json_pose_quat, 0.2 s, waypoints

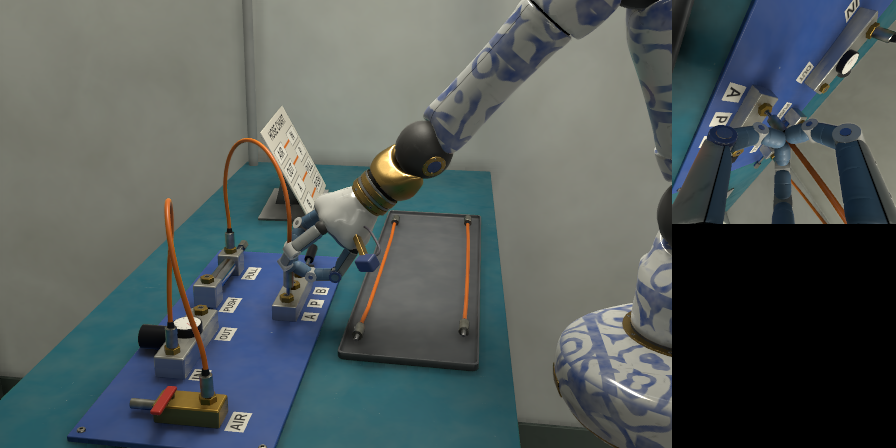R 602 37 82, 72 1 -70, 69 8 72, 2, tips 0 -7 130, 10 4 133, -9 3 133. Base. Camera 385 995 497, 15 -93 -34, -99 -15 0
{"arm": {"position": [0.602, 0.037, 0.082], "rotation": [0.284, 0.625, 0.676, 0.267], "gripper": 0.002, "thumb": [0.000, -0.007, 0.130], "index": [0.010, 0.004, 0.133], "middle": [-0.009, 0.003, 0.133]}, "base": [0.000, 0.000, 0.000]}

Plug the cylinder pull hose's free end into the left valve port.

{"arm": {"position": [0.605, 0.034, 0.078], "rotation": [0.285, 0.625, 0.676, 0.266], "gripper": 0.000, "thumb": [0.000, -0.006, 0.130], "index": [0.002, 0.001, 0.128], "middle": [-0.001, 0.000, 0.127]}}
